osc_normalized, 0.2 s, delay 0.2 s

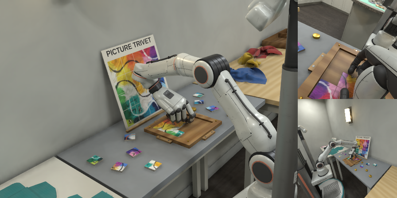R 597 -113 835, 4 -26 -97, -99 -17 1, 28, tips 24 33 155, 24 100 157, 9 64 89, -14 61 79, -32 59 72. Base. Camera -380 777 1528, 74 -54 -40, -62 -78 -8

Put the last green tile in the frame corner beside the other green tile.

[0.010, 0.160, 0.059, -0.002, -0.005, 0.150, 0.56, 0.000, 0.000, 0.000, 0.000, 0.000, 0.000, 0.000, -0.003, 0.037, 0.000, -0.014, 0.022, 0.006, -0.011, 0.017, 0.000, 0.000, 0.000]
